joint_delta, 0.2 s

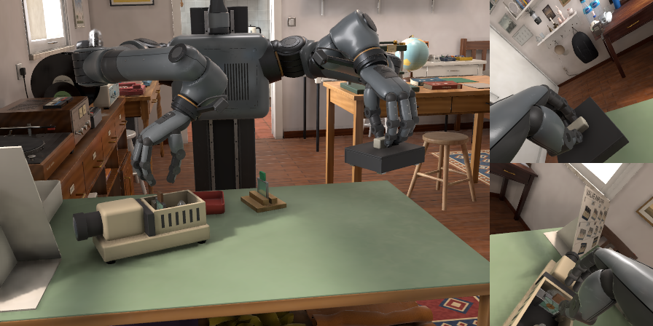R joints 85 38 -68 73 -129 109 -72, 649 -114 144, 3 -6 -100, 43 -90 6, 25, tips 17 26 124, 25 67 125, 6 67 124, -14 68 121. L joints 63 60 -45 89 46 -84 61, 730 319 231, 6 3 -100, -90 -44 -7, 11, tips 19 -35 123, 25 -63 125, 6 -62 124, -13 -57 121. Torso joints 583. Base. Camera 1698 44 452, -96 1 -26, 2 100 -3

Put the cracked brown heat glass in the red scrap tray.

R504501476497514481512499t500500500i500500500m500500500r500500500 L499500499501500501501489t508457474i498528487m500515492r500500500 T502 B500500500
